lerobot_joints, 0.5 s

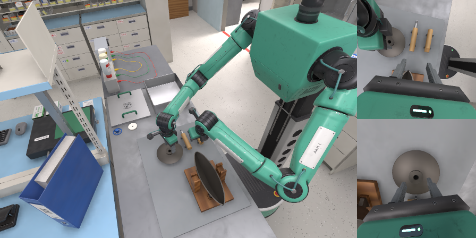R joints 44 11 -54 73 -140 94 30, 627 -58 63, -1 1 -100, 25 -97 -1, 56. L joints 37 23 -51 109 -123 91 -28, 498 19 175, 0 -39 -92, -100 0 0, 56. Torso joints 831. Base. Camera 751 574 942, -20 -67 -72, -94 34 -6
{"right_j1.pos": 43.7, "right_j2.pos": 10.9, "right_j3.pos": -53.9, "right_j4.pos": 72.5, "right_j5.pos": -139.6, "right_j6.pos": 94.1, "right_j7.pos": 30.0, "right_grip.pos": 51, "left_j1.pos": 36.7, "left_j2.pos": 23.5, "left_j3.pos": -51.2, "left_j4.pos": 108.8, "left_j5.pos": -123.4, "left_j6.pos": 90.7, "left_j7.pos": -28.3, "left_grip.pos": 51, "t1.pos": 831.3, "forward.pos": 0.0, "left.pos": 0.0, "turn_left.pos": 0.0}

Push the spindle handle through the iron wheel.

{"right_j1.pos": 43.5, "right_j2.pos": 9.5, "right_j3.pos": -54.9, "right_j4.pos": 67.4, "right_j5.pos": -140.2, "right_j6.pos": 90.1, "right_j7.pos": 28.4, "right_grip.pos": 51, "left_j1.pos": 36.7, "left_j2.pos": 23.5, "left_j3.pos": -51.2, "left_j4.pos": 108.8, "left_j5.pos": -123.4, "left_j6.pos": 90.7, "left_j7.pos": -28.3, "left_grip.pos": 51, "t1.pos": 831.3, "forward.pos": 0.1, "left.pos": -0.1, "turn_left.pos": 0.0}
